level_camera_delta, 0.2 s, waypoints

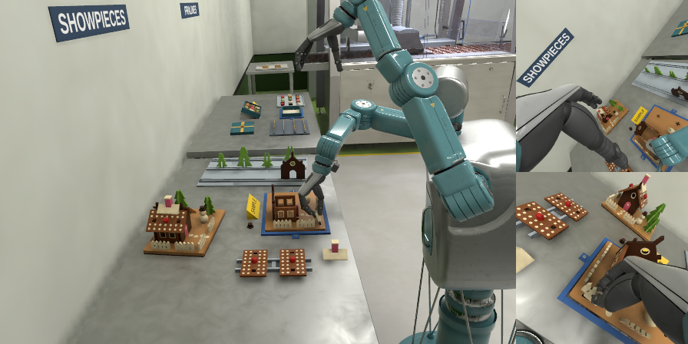R 158 662 1190, 28 94 -20, -95 30 6, 2, tips 16 38 124, 21 55 125, 4 55 125. L 170 186 1208, -6 100 2, 95 6 -31, 96, tips 15 12 123, 21 -106 124, 4 -106 125. Base. Camera 711, -2 39 92, 100 6 0

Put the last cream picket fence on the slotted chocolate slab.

R497503500500500500498t501509497i499493498m500496498 L499500499500500500500
